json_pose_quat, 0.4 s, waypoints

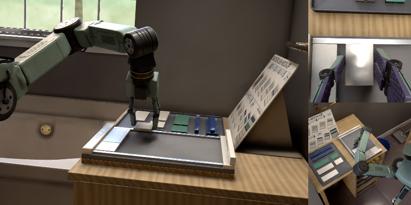R 649 -9 76, 18 35 -92, 94 -35 4, 51. Base. Camera 378 -1171 360, 24 95 -19, 97 -23 7
{"arm": {"position": [0.649, -0.009, 0.076], "rotation": [0.095, -0.803, -0.562, -0.176], "gripper": 0.051}, "base": [0.000, 0.000, 0.000]}

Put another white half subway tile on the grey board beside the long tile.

{"arm": {"position": [0.648, -0.009, 0.053], "gripper": 0.043}}
